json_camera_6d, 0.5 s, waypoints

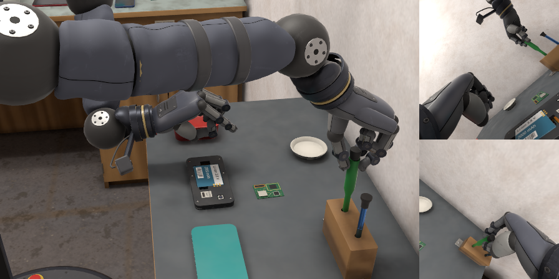R 204 28 774, 3 83 56, 97 -16 19, 7, tips 15 33 124, 24 53 126, 6 56 125, -10 43 56, -22 42 51. L 36 -22 983, 85 30 43, -50 68 53, 0, tips 21 -44 80, 18 -48 125, 6 -43 74, -10 -40 67, -22 -39 60. Base. Camera 1489, -1 -83 -56
{"right": {"position": [0.204, 0.028, 0.774], "rotation": [-0.245, -0.539, 0.806, 0.969, -0.159, 0.189], "gripper": 0.007, "thumb": [0.015, 0.033, 0.124], "index": [0.024, 0.053, 0.126], "middle": [0.006, 0.056, 0.125], "ring": [-0.010, 0.043, 0.056], "little": [-0.022, 0.042, 0.051]}, "left": {"position": [0.036, -0.022, 0.983], "rotation": [0.132, 0.668, -0.733, -0.503, 0.682, 0.531], "gripper": 0.000, "thumb": [0.021, -0.044, 0.080], "index": [0.018, -0.048, 0.125], "middle": [0.006, -0.043, 0.074], "ring": [-0.010, -0.040, 0.067], "little": [-0.022, -0.039, 0.060]}, "base": [0.000, 0.000, 0.000]}

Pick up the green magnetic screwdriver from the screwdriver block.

{"right": {"position": [0.204, 0.028, 0.774], "rotation": [-0.245, -0.540, 0.806, 0.969, -0.159, 0.188], "gripper": 0.000, "thumb": [0.016, 0.047, 0.120], "index": [0.022, 0.044, 0.122], "middle": [0.006, 0.051, 0.123], "ring": [-0.011, 0.042, 0.056], "little": [-0.022, 0.042, 0.051]}, "left": {"position": [0.036, -0.023, 0.984], "rotation": [0.132, 0.667, -0.733, -0.503, 0.682, 0.531], "gripper": 0.000, "thumb": [0.021, -0.044, 0.080], "index": [0.017, -0.048, 0.124], "middle": [0.006, -0.043, 0.075], "ring": [-0.010, -0.040, 0.067], "little": [-0.022, -0.039, 0.060]}, "base": [0.000, 0.000, 0.000]}
